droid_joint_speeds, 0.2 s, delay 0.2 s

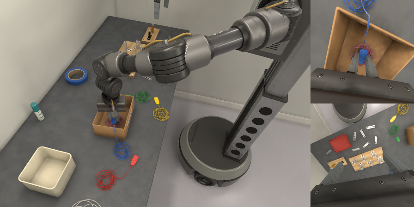R joints 128 -18 -125 76 -50 46 -171, 511 89 331, 0 0 -100, 0 100 0, 110. L joints 82 51 -112 65 -62 7 42, 538 527 37, 0 0 -100, 91 41 0, 19. Torso joints 838. Camera 212 991 790, 20 -62 -76, -93 -37 6

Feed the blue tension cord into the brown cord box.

[0.00, 0.00, 0.00, -0.01, 0.00, 0.00, 0.00, 0.00, -0.01, -0.01, 0.00, -0.02, 0.01, 0.01, -0.01, 0.64, 0.000]
